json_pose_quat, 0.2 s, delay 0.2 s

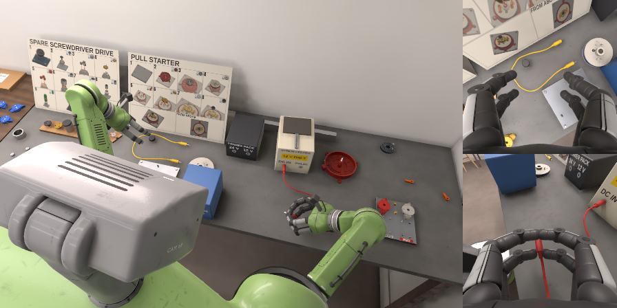R 485 -159 66, 17 79 -59, 98 -22 0, 0, tips 19 -5 129, 18 5 129, -18 11 130, -18 -12 130. L 550 439 150, 40 -18 -90, -41 -91 0, 75, tips 18 46 147, 18 -45 147, -18 -45 147, -18 45 147. Base. Camera -21 -178 981, 56 25 -79, 38 -92 -2
{"right": {"position": [0.485, -0.159, 0.066], "rotation": [0.284, -0.696, -0.557, -0.352], "gripper": 0.000, "thumb": [0.019, -0.005, 0.129], "index": [0.018, 0.005, 0.129], "middle": [-0.018, 0.011, 0.130], "ring": [-0.018, -0.012, 0.130]}, "left": {"position": [0.550, 0.439, 0.150], "rotation": [0.046, 0.953, -0.203, 0.218], "gripper": 0.075, "thumb": [0.018, 0.046, 0.147], "index": [0.018, -0.045, 0.147], "middle": [-0.018, -0.045, 0.147], "ring": [-0.018, 0.045, 0.147]}, "base": [0.000, 0.000, 0.000]}

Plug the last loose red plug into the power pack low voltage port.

{"right": {"position": [0.512, -0.111, 0.065], "rotation": [0.227, -0.769, -0.451, -0.393], "thumb": [0.019, 0.009, 0.117], "index": [0.018, -0.019, 0.109], "middle": [-0.018, -0.016, 0.110], "ring": [-0.018, 0.015, 0.110]}, "left": {"position": [0.551, 0.439, 0.150], "gripper": 0.076, "index": [0.018, -0.046, 0.147], "middle": [-0.018, -0.046, 0.147], "ring": [-0.018, 0.046, 0.147]}}
